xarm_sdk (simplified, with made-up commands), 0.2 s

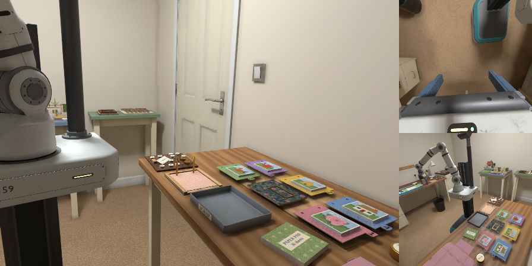R 300 -367 298, 0 0 -100, 0 100 0, 110. Base. Camera 825 -11 363, -79 58 -22, 58 81 4
arm.set_servo_cartesian([300.4, -367.1, 297.9, 179.8, -0.1, -180.0])
arm.set_gripper_position(850)
base.move(0.0, 0.0, 0.0)

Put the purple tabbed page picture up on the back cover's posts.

arm.set_servo_cartesian([302.7, -366.9, 297.9, 179.9, -0.2, -180.0])
base.move(28.6, 1.5, 2.9)
